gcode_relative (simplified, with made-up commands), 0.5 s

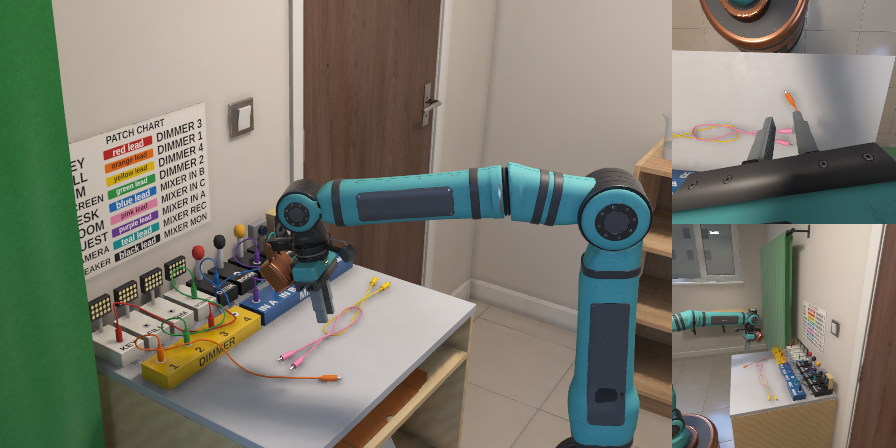R 426 407 150, -17 -13 -98, -61 79 0, 26. Camera -710 1126 949, 76 -50 -41, -54 -84 2

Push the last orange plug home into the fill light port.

G91 G1 X-11.8 Y2.5 Z-55.7 A-8.8 B10.2 C12.0 S25.7
